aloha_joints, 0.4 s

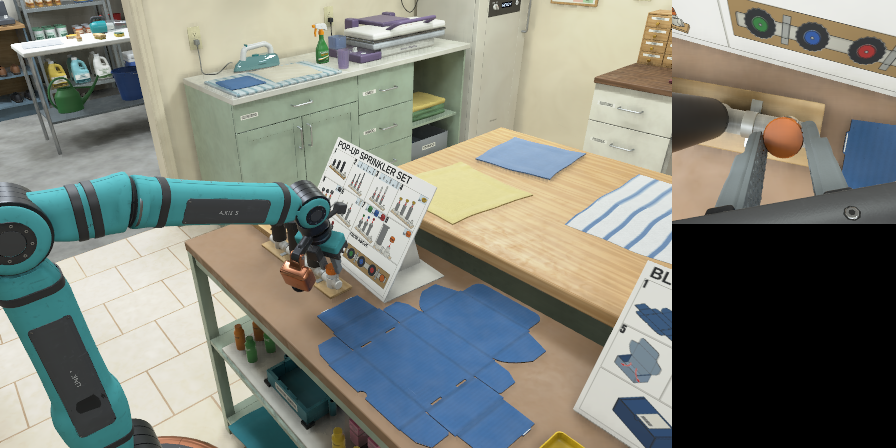R joints 25 -9 118 11 52 149, 581 -210 69, 36 -1 -93, 0 -100 1, 30. Base. Camera -327 -784 793, 74 45 -49, 50 -87 -4
[0.443, -0.159, 2.061, 0.194, 0.904, 2.600, 0.28, 0.000, 0.000, 0.000]

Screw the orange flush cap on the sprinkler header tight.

[0.443, -0.159, 2.062, 0.194, 0.905, 2.600, 0.41, 0.000, 0.000, 0.000]
